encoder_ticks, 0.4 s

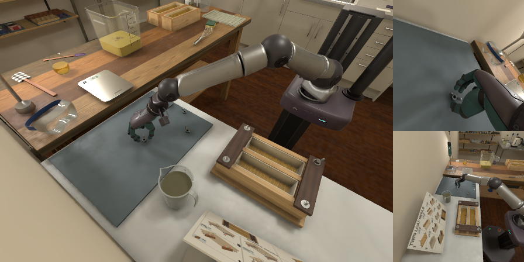R joints 32 67 -14 43 13 34 1, 671 -463 34, 0 0 -100, 73 -69 0, 28, tips 15 25 124, 24 68 125, 7 69 126, -10 40 66, -22 39 59. Torso joints 662. Base. Camera 946 -46 625, -55 -35 -76, -59 81 5
2414,2807,1885,2542,2195,2434,2064,28,15,25,124,24,68,125,7,69,126,-10,40,66,-22,39,59,662,0,0,2048

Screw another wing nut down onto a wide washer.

2415,2817,1887,2545,2196,2421,2063,28,14,25,124,24,69,125,7,69,125,-10,40,66,-21,38,59,662,0,0,2048
